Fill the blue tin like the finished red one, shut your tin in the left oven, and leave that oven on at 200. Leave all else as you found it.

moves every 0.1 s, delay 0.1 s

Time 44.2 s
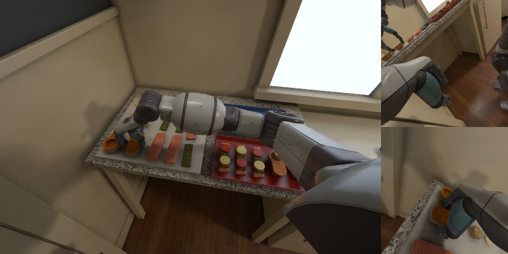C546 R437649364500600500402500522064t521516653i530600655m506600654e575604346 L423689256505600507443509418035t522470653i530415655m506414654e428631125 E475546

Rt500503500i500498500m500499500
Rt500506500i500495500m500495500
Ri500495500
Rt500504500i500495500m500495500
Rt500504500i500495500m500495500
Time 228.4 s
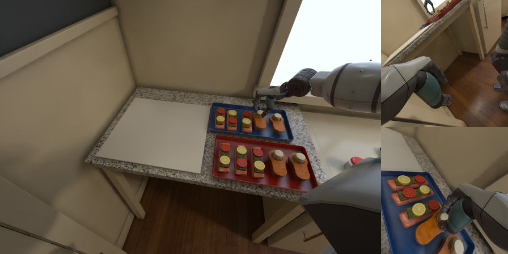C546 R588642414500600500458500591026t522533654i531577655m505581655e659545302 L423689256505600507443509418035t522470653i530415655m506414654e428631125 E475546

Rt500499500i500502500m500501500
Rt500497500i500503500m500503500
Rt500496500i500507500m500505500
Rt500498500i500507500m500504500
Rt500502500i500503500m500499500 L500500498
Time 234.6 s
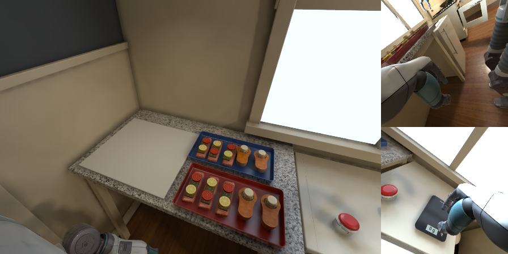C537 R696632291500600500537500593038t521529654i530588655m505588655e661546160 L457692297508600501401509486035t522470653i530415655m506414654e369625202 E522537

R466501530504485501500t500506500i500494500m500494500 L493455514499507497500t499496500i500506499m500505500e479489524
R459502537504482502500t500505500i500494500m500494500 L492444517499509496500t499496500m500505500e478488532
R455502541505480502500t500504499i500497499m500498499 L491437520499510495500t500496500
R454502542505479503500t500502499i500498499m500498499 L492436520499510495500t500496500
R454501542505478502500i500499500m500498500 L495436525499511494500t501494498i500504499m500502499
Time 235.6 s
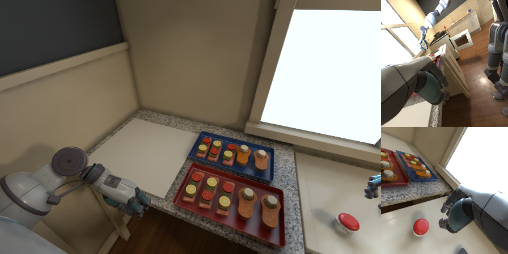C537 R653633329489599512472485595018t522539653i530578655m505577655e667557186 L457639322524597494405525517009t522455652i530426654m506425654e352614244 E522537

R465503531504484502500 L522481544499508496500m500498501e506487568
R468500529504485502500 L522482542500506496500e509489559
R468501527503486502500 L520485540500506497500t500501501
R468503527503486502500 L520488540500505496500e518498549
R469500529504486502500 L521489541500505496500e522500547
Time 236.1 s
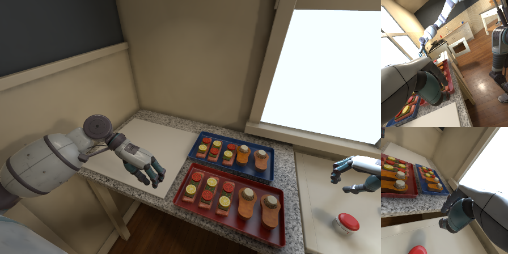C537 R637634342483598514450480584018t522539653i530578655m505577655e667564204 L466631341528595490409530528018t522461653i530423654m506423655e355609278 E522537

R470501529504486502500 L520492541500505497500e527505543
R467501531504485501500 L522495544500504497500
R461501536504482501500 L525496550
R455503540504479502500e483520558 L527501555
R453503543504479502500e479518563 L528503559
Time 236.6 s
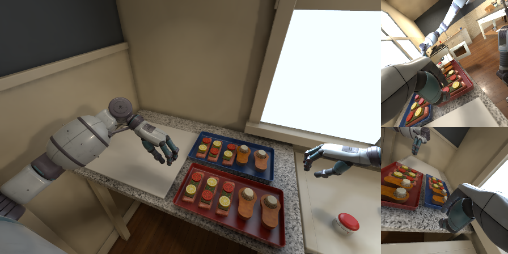C537 R618634360476596515428472564018t522539653i530578655m505577655e663573225 L479627366532594486413535535018t522461653i530423654m506423655e370612301 E522537

R458502540505480502500e476516559 L528505559
R466503531505480502500e476515551 L527506558
R476506522504484502500 L527505557
R481516517 L528505557
R485524513 L528505557
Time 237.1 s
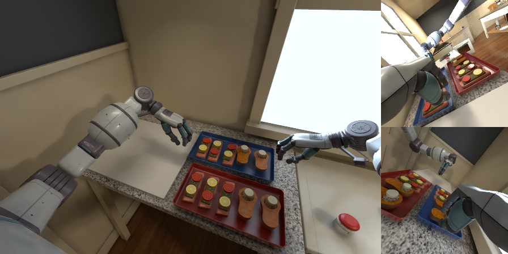C538 R600636375468594513413466535018t522539653i530578655m505577655e652581251 L492629395532594486413535535018t522461653i530423654m506423655e395614322 E522537

R492528507500500500500 L528505558
R498524502 L526507555
R500513500 L523508548
L518514537
L511525524
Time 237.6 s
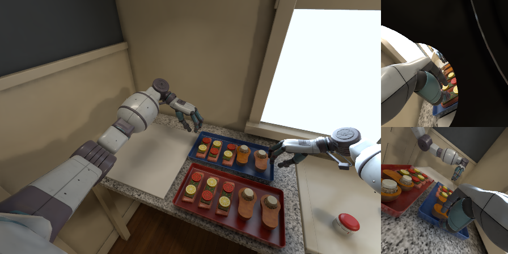C538 R596646378468594513413465535018t522539653i530578655m505577655e647587256 L505632421532594486413535535018t522461653i530423654m506423655e422606340 E522537

L505533513501500501500
L501534506
L500526502
L499515500
hold
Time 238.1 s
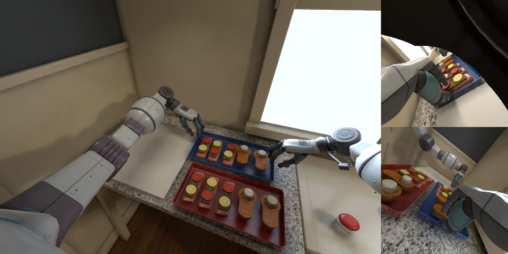C538 R597646378468594513413465535018t522539653i530578655m505577655e647587256 L507646426532594486413534535018t522461653i530423654m506423655e433604344 E522537

hold
hold
hold
hold
L500500501
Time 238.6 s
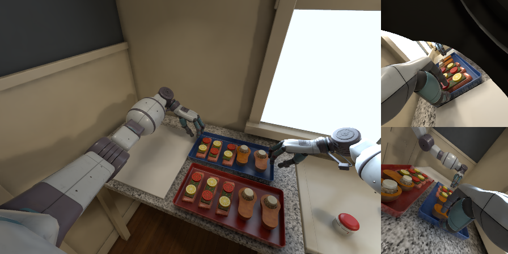C537 R597646378468594513413465535018t522539653i530578655m505577655e647587256 L507646427531594487413534535018t522461653i530423654m506423655e432605344 E522537

R499500501
hold
hold
hold
R503509501e499500503
R505518503
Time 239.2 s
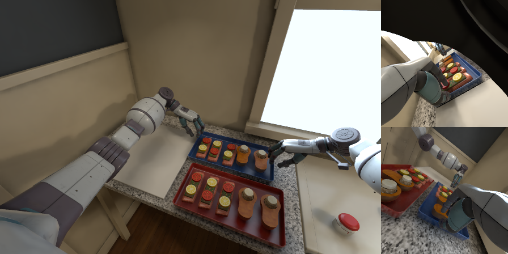C537 R596646378468594513413465535018t522539653i530578655m505577655e647587256 L507646427531594487413534535018t522461653i530423654m506423655e433604344 E522537

R504522503
R501519502
R500515501
R500514500
R500509499
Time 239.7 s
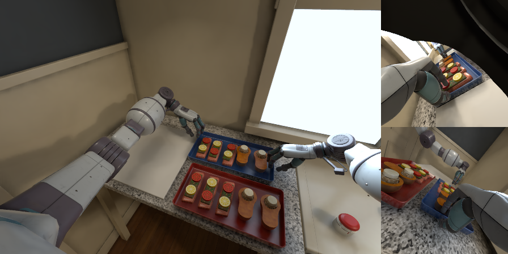C538 R598655379468594513413465535018t522539653i530578655m505577655e644590258 L507646427531594487413534535018t522461653i530423654m506423655e432604344 E522537

R500507499i500498500m500498500
R500506500499500499500t500503501i500495500m500495500
Rt500503500i500495500m500495500
Rt500504500i500494500m500501500
Rt500504500i500499500
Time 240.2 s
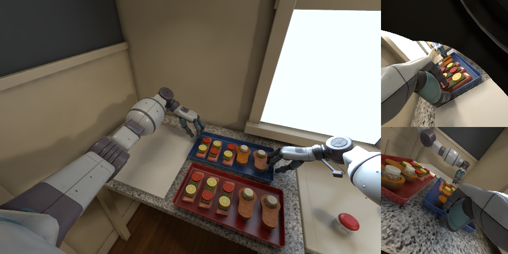C537 R598657379468594513413465535012t522541653i530574655m505574655e644592258 L507646426531594487413534535018t522461653i530423654m506423655e432605344 E522537

hold
Rt500504500m500501500
Rt499504500
Rt499504500
Rt500504500
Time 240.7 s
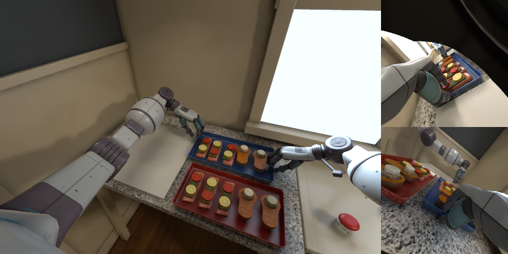C537 R598657379468594513413466535007t522547653i530574655m505575654e644592258 L507646427531594487413534535018t522461653i530423654m506423655e432605344 E522537

Rt500502499i500496499m500499500
Rt501510496i500490497m501496499
Rt503521491i500483494m501492497
Rt504528486i499478490m501490495
Rt504526488
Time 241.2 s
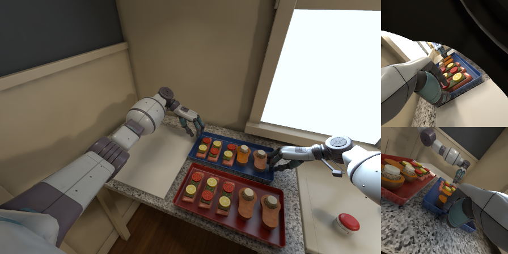C538 R598657379468594513413466535000t522553651i530571655m506572654e644592258 L507646427531594487413534535018t522461653i530423654m506423655e432605344 E522537

Rt503526488i499478491
hold
Rt504526488
R502500499 L502501500
R508500496 L509505498
R514500494 L517510496
R520500492e506496493 L522513494
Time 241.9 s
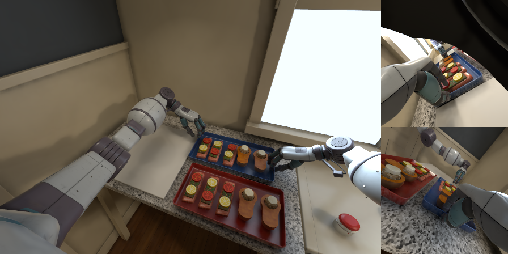C538 R599657379468594513413466535000t522555651i530571655m506572653e644592258 L509647426532594487413534535018t522461653i530423654m506423655e434605344 E522537

R520500492e506495494 L520512495
R515500494 L513513497
L506514499
L501515500
L499514500e500500499
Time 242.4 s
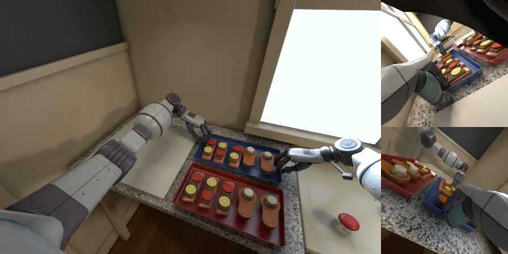C537 R605657376468594513413465535000t522554651i530571655m506573653e646590256 L516654425531594487413534535018t522461653i530423654m506423655e438607343 E522537

hold
L500503500
R500500499
Lt500497500i500501500m500502500
Lt500494500i500504500m500505500
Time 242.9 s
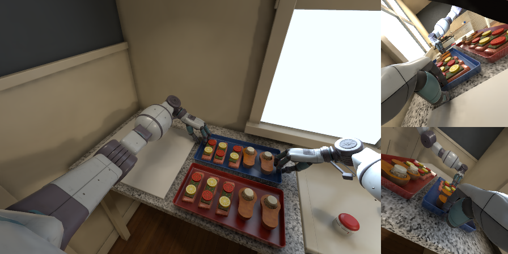C537 R605657376468594513413466535000t522554651i530571655m506573653e646590256 L516657425531594487413534535018t522461653i530423654m506423655e439607343 E522537

Lt500494500m500505500
Lt500494500i500505500m500505500
Lt500495500i500505500m500502500
Lt500495500i501500500m500500499
Li500501500m500501500
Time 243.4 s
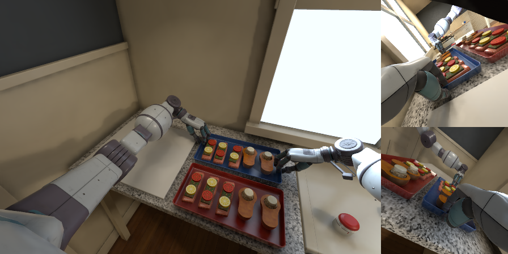C537 R605657376468594513413466535000t522554651i530571655m506573653e646590256 L516657425531594487413534535004t522453654i530428655m506428655e439607343 E522537

Lt500493497i500506498m500504499
Lt502483493i499514495m500508497
Lt503473487i499521491m501511494
Lt504472486i499521490m501512494
Lt503473487i499521491
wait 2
R500494499 L499494500
R500487499 L499487500
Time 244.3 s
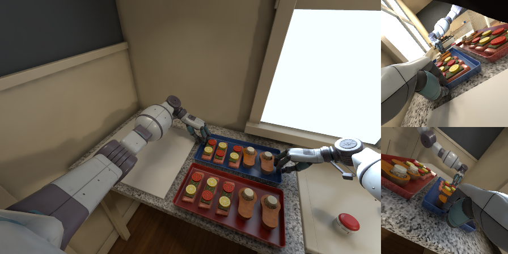C538 R605657376468594513413466535000t522554651i530571655m506573653e646590256 L516657425531594487413534535000t522447652i530430654m506430654e439607343 E522537

R500477499 L499477500
R501467500 L499467500
R501464498 L498460499
R500464498e508483497 L498461498
R500464498e508482497 L499462499
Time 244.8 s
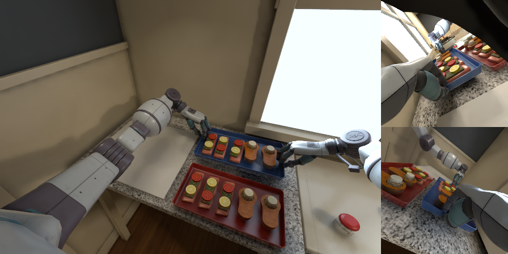C538 R605646376468594513413466535000t522554651i530571655m506572653e648586254 L516645425531594487413534535000t522447652i530430654m506430654e436606343 E522537

R502464497e508483495 L500465498
R505465489e510486488 L503467491
R509471480t504525488i499477489e513488480 L506473480
R513481469e516491471 L511482470
R516490463e516494466 L513490464
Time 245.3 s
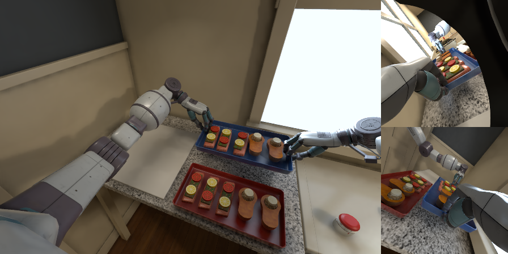C538 R607631372469594513413466535000t522554651i530570655m506572653e653579249 L518631420531594487413534535000t522447652i530430654m506430654e432604343 E522537

R517496460e515496463 L515495462
R516496462e514495464 L514497463
R514497466e511495468 L512497468
R511497473e508496475 L509498474
R507496484e504497486 L505496485
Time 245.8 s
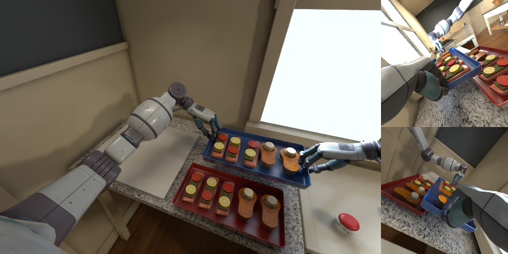C538 R614631355469594513413466535000t522554651i529570654m506572653e660577233 L525631403531594487413533535000t522447652i530430654m506430654e425613336 E522537

Re502498495 L501496494
hold
hold
hold
B500500498
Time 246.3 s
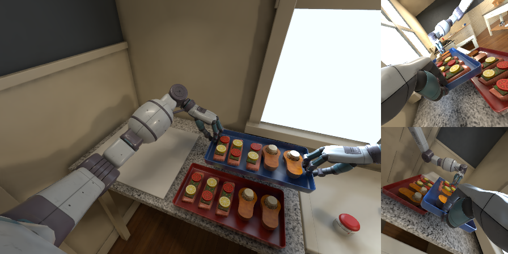C538 R615631352468594512413466535000t522554651i529570654m506572653e661576229 L526631400531594487413534535000t522447652i530430654m506430654e424615334 E522537

B498498491
B495494481
B492490469
B490487459
B487484449
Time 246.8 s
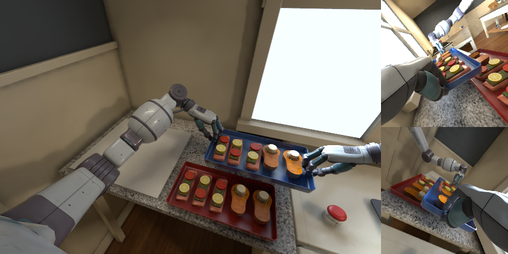C538 R615631352469594512413466535000t522554651i529571654m506572653e661576231 L526631400532594486413534535000t522447652i530430654m506430654e423615333 E522537

B485481441
R501496497 B483479433
B481478427
B479476421
B478475417
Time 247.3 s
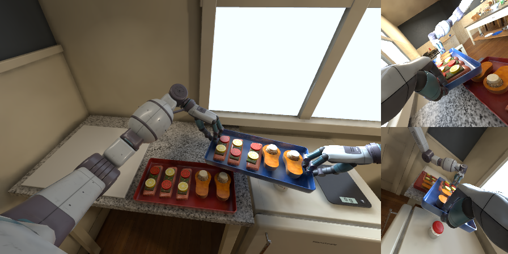C538 R615631352468594512413466535000t522554651i529571654m506572653e660576234 L526631400531594486413534535000t522447652i530430654m506430654e420615333 E522537

Lt503474488i499522491 B478474413
B477474412
B477473412
B477474414
B478475416
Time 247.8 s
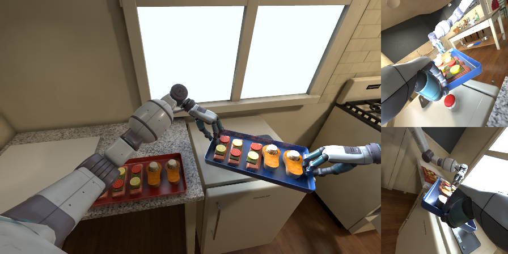C538 R615631352468594512413466535000t522554651i529571654m506572653e659576235 L526631400531594486413534535000t522447652i531430655m506430654e420615334 E522537

B479476420
B481477426
B483479433
B485482440
B487484448
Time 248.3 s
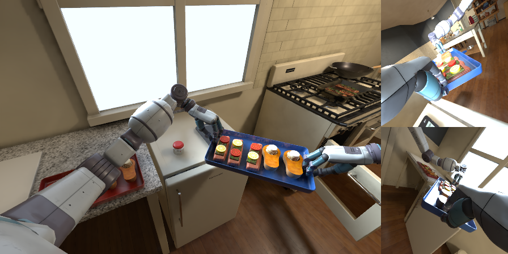C538 R615631352468594513413466535000t522554651i529571654m506572653e660576234 L526630400531594487413534535000t522447652i531430655m506430654e421615334 E522537

B490487458
B493490469
B495494479
B497497490
hold
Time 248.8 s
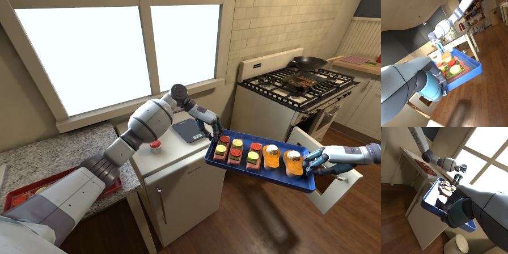C537 R615631352468594513413466535000t522554651i529570654m506572653e660576230 L526630400531594487413534535000t522447652i531430655m506430654e423615335 E522537

hold
hold
hold
hold
hold
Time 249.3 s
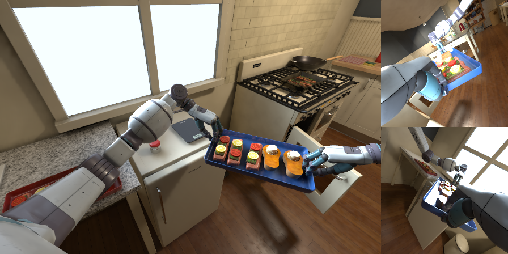C538 R615631352468594512413466535000t522554651i529571654m506572653e661576229 L526631400531594487413534535000t522447652i531430655m506430654e424615334 E522537

Rt505524489m500492497
hold
hold
hold
R487503496500502500500 L489503502500502500500
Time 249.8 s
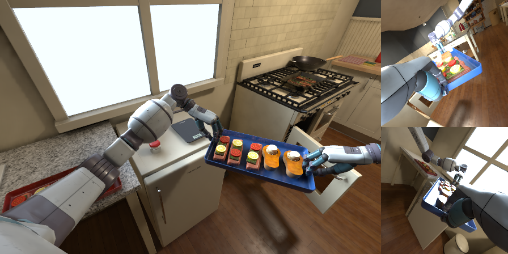C538 R615631352468594512413466535000t522554651i529570654m506572654e661576229 L527631400531594487413534535000t522447652i531430655m506430654e424615335 E522537

R472510493500504500500 L478510506500504500500
R456517489500506500500 L466517510500506500500
R449518489501507500500e501506486 L461519512500507499500
R446519488501508500500e501505489 L459519513500508499500
R446520488501508501500e500506492 L460521513500508500500
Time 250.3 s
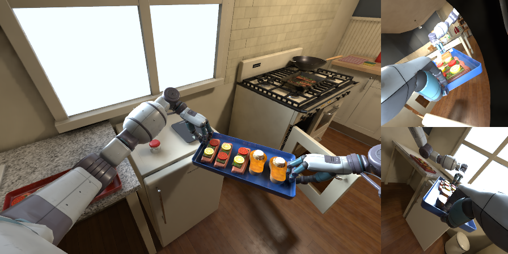C538 R598639348470594515416467543000t522554651i529570654m506572654e661579225 L514639404531594484416535543000t522447652i531430655m506430654e422615335 E522537

R446521487501508501500e499507496 L461521512500508501500
R445521488501508501500e498506500 L462520513501508501500
R445520488501508501500e497504505 L463519513501508500500t504474488i498522489
R446520488501508501500e497502510 L465520513500509500500
R453517489501507501500e497501512 L470518510500508501500
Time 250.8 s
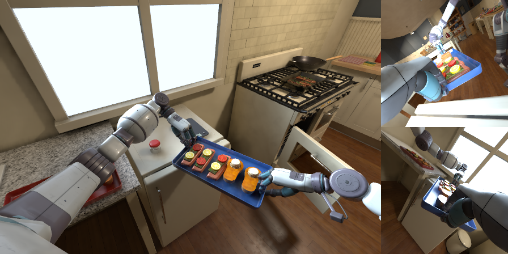C538 R571651343473594519423467554000t522554651i529570654m506572654e661582224 L495651410529594481423535554000t521448652i526431654m506430654e421611337 E522537

R463516491501505501500e497502512 L477516508500506501500
R476516495e496505510 L483517504
R485519496e494509508 L488518502
R493520497e495511505 L493520500
R497518498e496511502 L497519500
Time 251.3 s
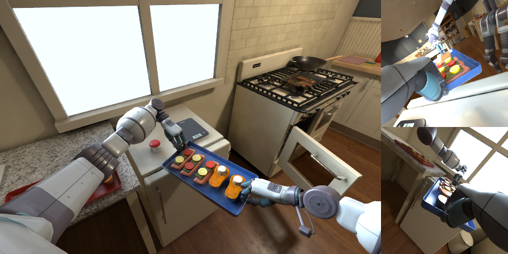C538 R557662341473594521426466559000t522554651i529570654m506572654e659584230 L486662413527594478427535559000t521448652i525431654m506431654e424608339 E522537

R500515498e497509501 L499517500
R501511499e497507500 L500512501
R501504499 L500505501t503474488i504523490
R500500498
hold
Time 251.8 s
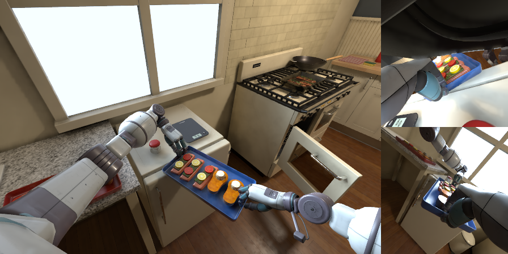C538 R557669341473594521426466558000t522554651i529570654m506572654e657588231 L485669413527594478427535559000t522448652i527431654m506431654e427609339 E522537

hold
Li501522490
L498499501t501487495i501511496m500505498
L496499502t499500500i499500500m500501500
L495499503t499501500i497500500m500499500
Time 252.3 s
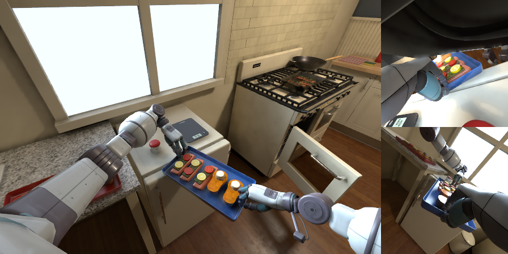C538 R557669341473594521426466558000t522554651i529570654m506572654e657588231 L485669413527594479427535559000t523448652i531430655m506430654e427609340 E522537

R501497499500500500500 Li498501499
L498493501t500502500i499502499m500501499
L498481501t500502500i499502498m500502498
L499470500t500506500i500499498m500498498
L500464498501500500500t499510501i501496499m500495498
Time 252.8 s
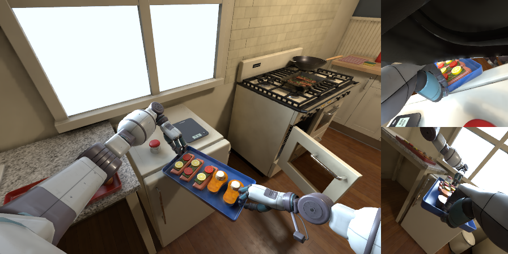C538 R557669340474594521426466559000t522554651i529570654m506572654e657588231 L484665414527594479427535559003t522450652i528427654m506427654e426608340 E522537

L505464489505502500500t499507501i501497501m500497500
L509464479510505500500t499507501i501495501m500496501
L512465469515508499500t500508501i501493501m500494501e462509480
L513469460518508498500t500511500i501490500m500491500
L511473454520507498500t500512500i501490500m500490500
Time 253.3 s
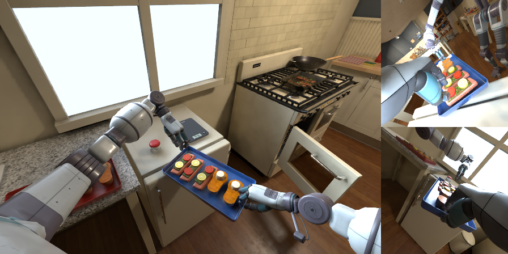C538 R557669340473594521426466559000t522554651i529570654m506572654e657588231 L487649407526596489430526567021t521461653i529420655m506420654e414610335 E522537

L510480448522507497500t500512500i500489500m500489500
L510483442524507496500t500511500i500489500m500489500
L510489436524506494500t500511500i500489500m500489500
L511500431523506493500t500511500i500489500m500489500
L511513431521505491500t500512500i500489500m500489500
